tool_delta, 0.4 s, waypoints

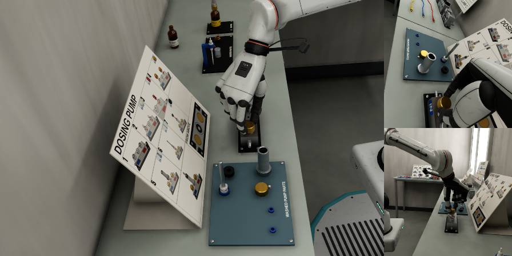R 55 724 826, -2 100 0, -63 -1 -77, 14, tips 21 41 176, 22 88 178, 10 64 89, -14 61 79, -31 59 72. Camera 793, -9 65 75, 99 14 0

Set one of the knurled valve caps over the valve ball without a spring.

R500500499500500500504t500495500i501505500m500499504r500499503l501499503
